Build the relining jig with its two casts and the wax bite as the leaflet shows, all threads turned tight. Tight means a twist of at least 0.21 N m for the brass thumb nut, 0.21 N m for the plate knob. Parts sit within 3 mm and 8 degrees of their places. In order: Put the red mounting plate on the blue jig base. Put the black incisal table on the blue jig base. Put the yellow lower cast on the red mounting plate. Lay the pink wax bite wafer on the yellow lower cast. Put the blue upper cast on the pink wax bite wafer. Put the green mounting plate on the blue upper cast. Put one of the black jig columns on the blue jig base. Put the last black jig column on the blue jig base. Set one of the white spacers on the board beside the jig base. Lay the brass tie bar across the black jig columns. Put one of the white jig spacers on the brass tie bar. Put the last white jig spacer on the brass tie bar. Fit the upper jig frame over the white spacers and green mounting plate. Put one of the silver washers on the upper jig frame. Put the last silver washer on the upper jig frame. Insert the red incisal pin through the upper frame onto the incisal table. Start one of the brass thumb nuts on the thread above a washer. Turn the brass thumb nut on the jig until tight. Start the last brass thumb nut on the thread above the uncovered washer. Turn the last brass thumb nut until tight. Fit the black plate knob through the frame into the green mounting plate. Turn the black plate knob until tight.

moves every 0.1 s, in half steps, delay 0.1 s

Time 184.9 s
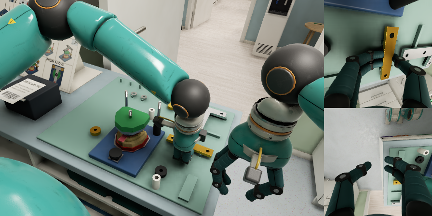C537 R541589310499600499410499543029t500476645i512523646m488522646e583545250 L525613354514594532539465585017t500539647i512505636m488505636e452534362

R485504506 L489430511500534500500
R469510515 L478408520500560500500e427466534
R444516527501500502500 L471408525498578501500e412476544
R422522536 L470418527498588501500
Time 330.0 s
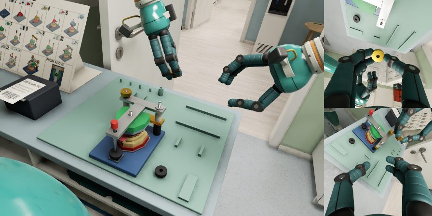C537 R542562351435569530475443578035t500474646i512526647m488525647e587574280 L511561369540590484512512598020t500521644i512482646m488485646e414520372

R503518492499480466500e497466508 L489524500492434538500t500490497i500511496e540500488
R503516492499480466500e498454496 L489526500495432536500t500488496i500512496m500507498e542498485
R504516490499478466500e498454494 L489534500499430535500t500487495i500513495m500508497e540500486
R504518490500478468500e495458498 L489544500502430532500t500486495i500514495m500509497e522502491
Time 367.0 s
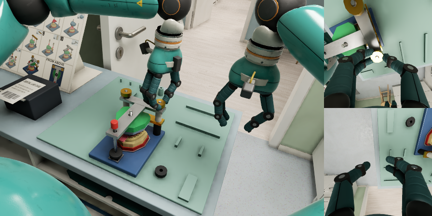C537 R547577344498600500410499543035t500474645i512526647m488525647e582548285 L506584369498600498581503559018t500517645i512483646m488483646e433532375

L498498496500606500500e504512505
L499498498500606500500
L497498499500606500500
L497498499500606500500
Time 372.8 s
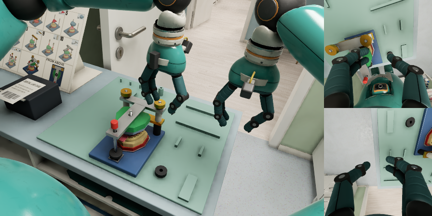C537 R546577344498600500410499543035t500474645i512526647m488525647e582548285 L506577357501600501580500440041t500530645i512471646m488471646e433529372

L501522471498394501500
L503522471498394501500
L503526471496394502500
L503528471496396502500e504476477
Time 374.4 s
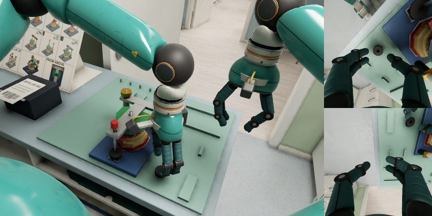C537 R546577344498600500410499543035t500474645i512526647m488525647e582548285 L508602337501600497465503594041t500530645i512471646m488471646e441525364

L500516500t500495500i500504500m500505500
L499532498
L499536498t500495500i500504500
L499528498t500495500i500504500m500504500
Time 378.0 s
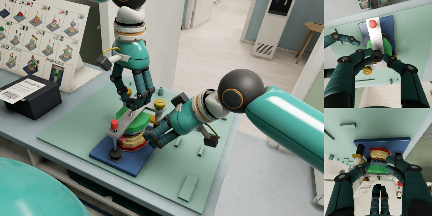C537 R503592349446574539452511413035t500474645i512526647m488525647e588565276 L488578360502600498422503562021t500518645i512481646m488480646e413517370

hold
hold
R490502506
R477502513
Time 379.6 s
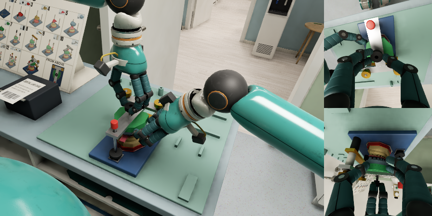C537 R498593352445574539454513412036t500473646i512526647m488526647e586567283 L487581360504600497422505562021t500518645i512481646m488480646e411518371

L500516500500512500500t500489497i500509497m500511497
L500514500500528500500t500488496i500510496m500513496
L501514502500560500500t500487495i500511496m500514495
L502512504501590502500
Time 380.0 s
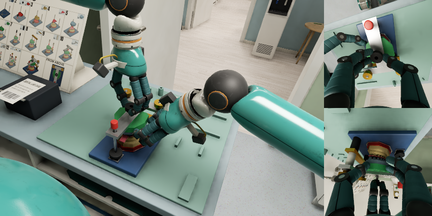C537 R498592352445574539454513412035t500473646i512526647m488526647e586567283 L487582359504600497428505569020t500517644i512482646m488480646e411519372

L503510503501604502500e516530519
Re499492498 L503510503501608502500e518528517
L503510503500608500500e518528517
L505510502500608500500
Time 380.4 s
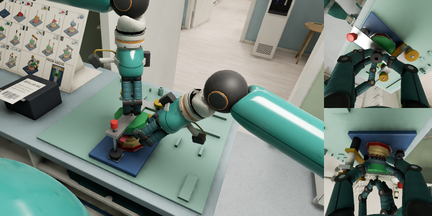C537 R498593352445574539454513412035t500474646i512526647m488525647e586566283 L488582360501600496490504599019t500517644i512482645m488480646e414525376

L506510500500608500500
Rt500501499 L506510500500608500500
L504510500500608500500
L504510498502608499500e516522508
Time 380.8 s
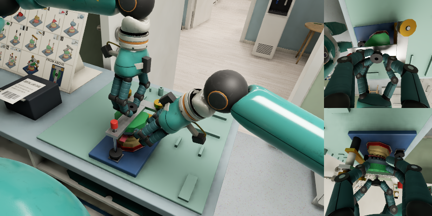C537 R498592352445574539454513412035t500473646i512526647m488525647e586566282 L488582360498600497564504577019t500517644i512482645m488480646e417531379

L504510498502608499500e514520507
L504510498502608499500e515524509
L504510498500608500500e515524509
Rt500501500 L504510498500608500500
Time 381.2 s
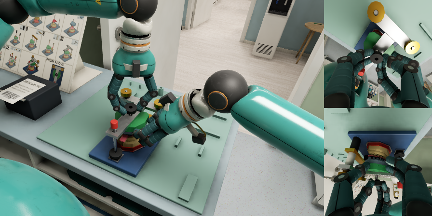C537 R498592352445574539454513412035t500473645i512526647m488525647e586566282 L489582359496600500599504509019t500517644i512482645m488480646e420535381

L502510499502608499500
L502510499502608499500
L502510499500608500500e498510505
L500510500500608500500i500508498e493502503
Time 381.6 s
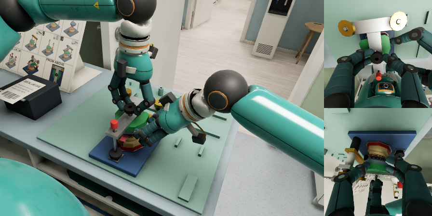C537 R498592352445574539454513412035t500473645i512526647m488525647e586566282 L488582358497600504577504436019t500517644i512483645m488480645e422540383

L498508501500608500500e492512507
Rt500501501 L496510502500608500500e496526512
L496510502500606500500e488510507
L496510502500608500500e489504505
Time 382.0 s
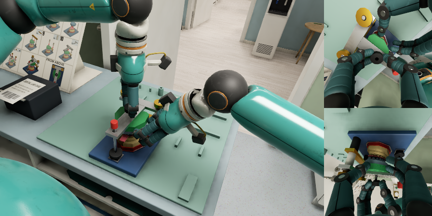C537 R498593352445574539454513412034t500474645i512526647m488525647e586566282 L488582358501600505509505401019t500518644i512483645m488480645e421541384

L496510502500608500500e491518510
L497510503500608500500e494524511
Rt500500499 L495510504500608500500e488512507
L495510504500608500500e488512507
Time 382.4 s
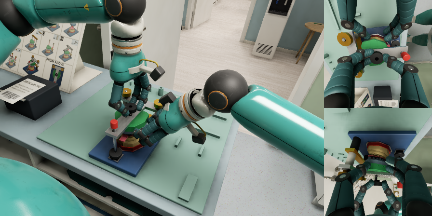C537 R498592352445574539454513412034t500474646i512526647m488525647e586566282 L488582358504600504436505423019t500518644i512483645m488480645e419543385

Rt500499500 L498510505500598500500e499518507
Rt500499500 L500510504501582502500
L500510504501550502500
Rt500499500
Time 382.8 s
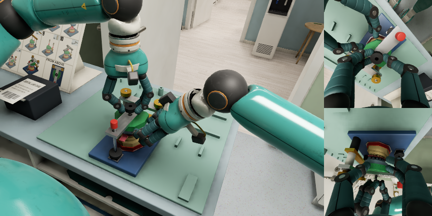C537 R498592352445574539454513412034t500474645i512526647m488525647e586566282 L487582358505600501402505482019t500518644i512483645m488480645e418546386

L501510502498504501500
hold
Lt500490497i500507498m500510498
Lt500496499i500502499m500503499
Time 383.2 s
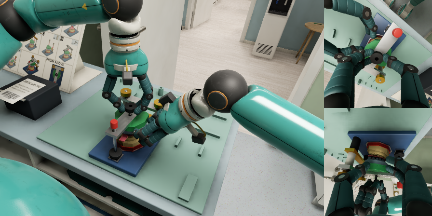C537 R498592352445574539454513412035t500473645i512526647m488525647e586566282 L487582359505600500401505490019t500518644i512483645m488480645e418546386

Lt500501500i500499500m500499500
L501510502500498500500t500502500i500498500m500498500
L501508502500494500500t500503500i500497500m500498500
L501502502500486500500m500498500
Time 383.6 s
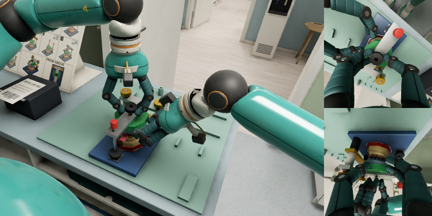C537 R498593352445574539454513412035t500473645i512526647m488525647e586566282 L487584359505600500401505489024t500520645i512481645m488478646e418547386

L500500500500472500500t500503500i500498500m500499500
L502498499500440500500t500503501i500498501
L504500500498408501500t500503501i500498501m500499501
L505498502498394501500i500498501e497468488
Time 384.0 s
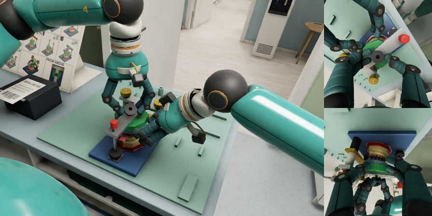C537 R498592352445574539454513412035t500473645i512526647m488525647e586566283 L487584359505600502410505458029t500523645i512478646m488477646e418545386

L503500503498392501500t500502500i500498500
L503498503500390500500
L503500503498390501500i500499500
L501500502498390501500e499472487
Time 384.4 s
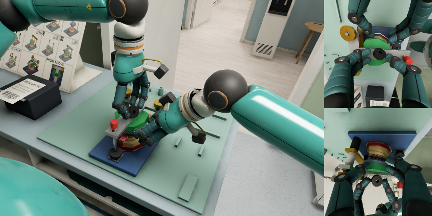C537 R498592352445574539454513412035t500473645i512526647m488525647e586566282 L488583360502600504468504405033t500525645i512476646m488476646e418540383

L501500502498390501500
L499500503500392500500
L499502503500392500500e497476486
L499500503500390500500
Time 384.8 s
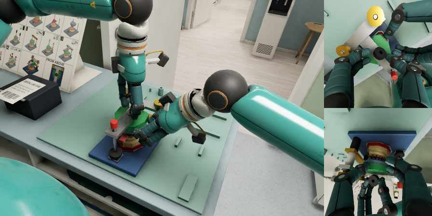C537 R498593352445574539454513412035t500473645i512526647m488525647e586566282 L488584360499600504546503411033t500526645i512476646m488476646e418534381

L500498500497390499500
L498498501497392499500e493476488
L498500501500392500500
L500500500500390500500
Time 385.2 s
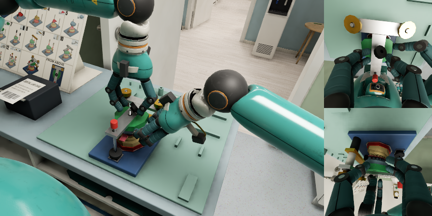C537 R498592352445574539454513412035t500473645i512526647m488525647e586566283 L488583360498600501596502472033t500526645i512476646m488476646e417529378

L500500500498390501500e493474483
L499500503498390501500
L499500503500392500500
L500500500500392500500e493490494
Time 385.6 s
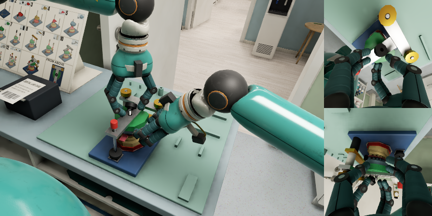C537 R498593352445574539454513412035t500473645i512526647m488525647e586566282 L488583360498600498587503550033t500526645i512476646m488476646e416524375

L500500500500392500500e495496498
L500500500500392500500e494502502
L498500501500390500500
L497500499498390501500e492498501
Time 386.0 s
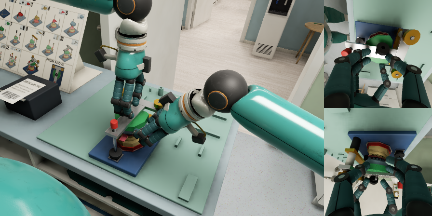C537 R498593352445574539454513412035t500473645i512526647m488525647e586566283 L488583360500600498524502597033t500526645i512476646m488476646e415522374

L499500498498392501500e493504505
L500500500500392500500e494500500
L498500501500392500500
L498500501500402500500
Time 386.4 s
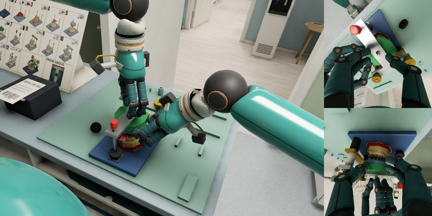C537 R498593352445574539454513412035t500473645i512526647m488525647e586566282 L488583360502600498447503585033t500526645i512476646m488476646e413522374

L500500500500418500500
L499500498500450500500
hold
L500500500
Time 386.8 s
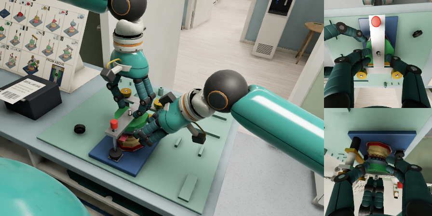C537 R498593352445574539454513412035t500473645i512526647m488525647e586566283 L487583360503600499413503549033t500526645i512476646m488476646e412518371

hold
hold
hold
L500500500498500501500t500495500i500504500m500505500
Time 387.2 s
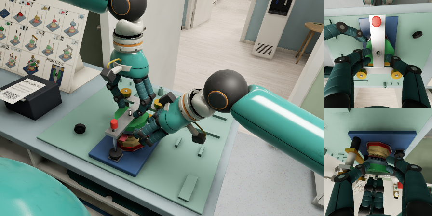C537 R498593352445574539454513412035t500473645i512526647m488525647e586566283 L487583360503600499413503550033t500526645i512476646m488476646e412518371

L501500502
Li500504500m500505500
L500500500500504500500t500496500i500504500m500505500
L500500500500512500500t500496500i500504500m500505500
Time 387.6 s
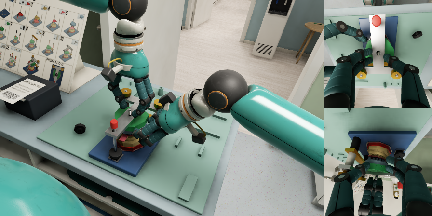C537 R498593352445574539454513412035t500473645i512526647m488525647e586566283 L488583360503600498413503550024t500521645i512480646m488481647e412518371

L500500500500526500500t500496500i500504500
L500500500500558500500t500496499i500503499m500503499
L500500500499590498500t500488495i500509497m500509496
L500500500499606498500t500497499i500502499m500503499
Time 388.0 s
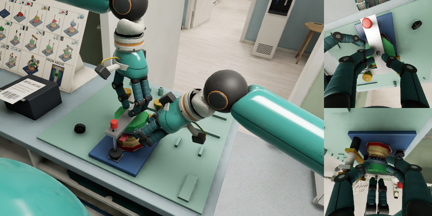C537 R498593352445574539454513412035t500473645i512526647m488525647e586566283 L487583360502600498433503574014t500515645i512484646m488486646e413520373

L500500500500610500500t500493497i500506498m500506498e508526519
L502500499500610500500t500506503i500497502m500495502
L502500499502608499500
L501502497502610499500m500495502
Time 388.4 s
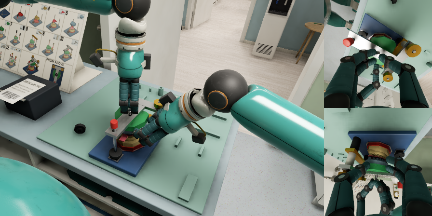C537 R498592352445574539454513412035t500473645i512526647m488525647e586566282 L488583360500600496508504600007t500512644i512487645m488488645e414526377

L501500497500610500500e511522511
L502500499500610500500
L500500500500610500500
L499500498499608498500
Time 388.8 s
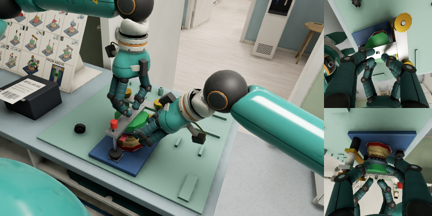C537 R498593352445574539454513412035t500473645i512526647m488525647e586566283 L488583360498600498578503563014t500516645i512485646m488485646e417532380

L499500498499608498500e508520510
L500500500502610499500
L501500497502610499500
L501502497500610500500
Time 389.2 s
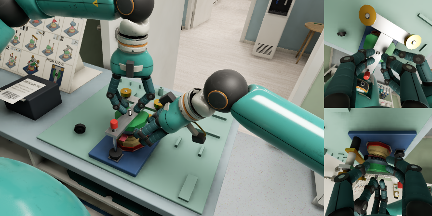C537 R498592352445574539454513412035t500473645i512526647m488525647e586566282 L488583360497600501599503488014t500516645i512485646m488485646e419537382

L500502500500610500500e506522509
L498502501500610500500e499506503
L497500499500610500500e496498500
L499498498499608498500
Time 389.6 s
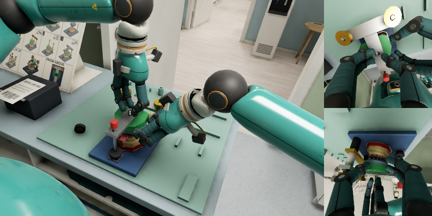C537 R498593352445574539454513412035t500473645i512526647m488525647e586566282 L488584360498600502559503419014t500516645i512485646m488485646e420541384

L500500500499608498500e495506504
L500502500500610500500e496500502
L498500501502610499500
L498500501500610500500e495508504
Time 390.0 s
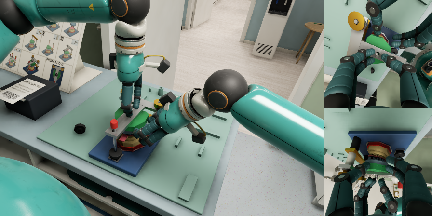C537 R498592352445574539454513412035t500473645i512526647m488525647e586566282 L488583360501600503483503402014t500516645i512485646m488485646e419541384

L498500501500610500500e490500502
L500500500499608498500
L500500500499606498500e495508504
L499500503500598500500e492498501
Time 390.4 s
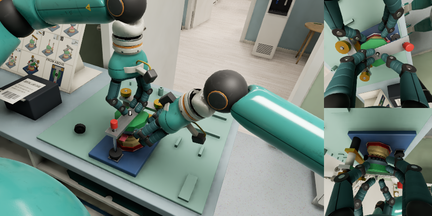C537 R498593352445574539454513412035t500473645i512526647m488525647e586566283 L487584360503600501417503444014t500516645i512485646m488485646e419544385

L499498503502584499500
L500500500500550500500
L502502499500518500500
hold
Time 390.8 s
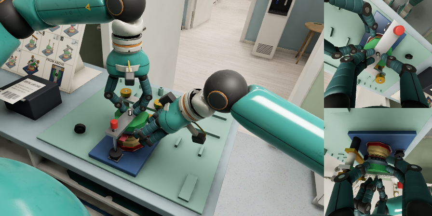C537 R498593352445574539454513412035t500473645i512526647m488525647e586566282 L487583360503600500401503490014t500516645i512485646m488485646e418545386

L500500500
L498496501t500505500i500495500m500495500
L498482501t500513500i500487500m500487500
L500470500500496500500t500513500i500487500m500487500
